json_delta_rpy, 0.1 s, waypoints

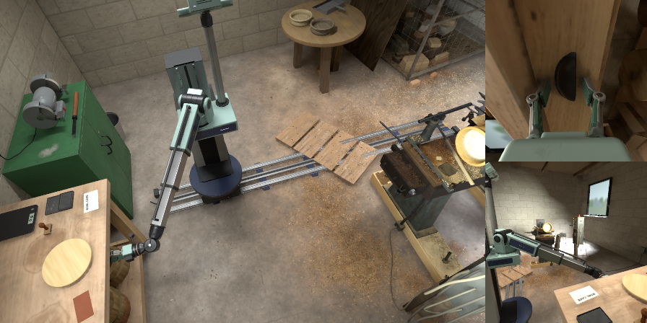R 729 -628 48, 0 -100 0, 0 0 -100, 56. Base. Camera 1433 37 1499, -59 8 -80, 26 96 -9

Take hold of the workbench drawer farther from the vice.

{"arm": {"position": {"x": 0.3, "y": -0.3, "z": 0.0}, "rotation": {"roll": 0.5, "pitch": 0.1, "yaw": 0.1}, "grip": 0.57}}
